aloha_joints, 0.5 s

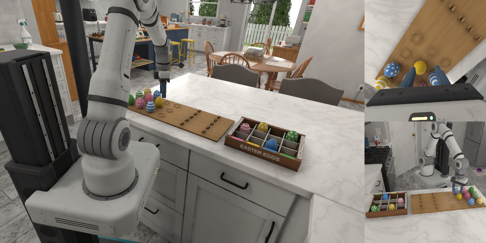R joints -86 24 103 0 53 64, 97 515 93, 1 -1 -100, 37 -93 1, 50. Torso joints 508. Base. Camera 322 -434 475, -11 87 -48, 99 15 6
[-1.500, 0.421, 1.792, -0.008, 0.934, 1.122, 0.45, 0.508, 0.000, 0.000, 0.000]

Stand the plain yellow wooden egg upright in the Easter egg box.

[-1.542, 0.445, 1.753, -0.001, 0.947, 1.160, 0.45, 0.508, 0.000, 0.000, 0.000]
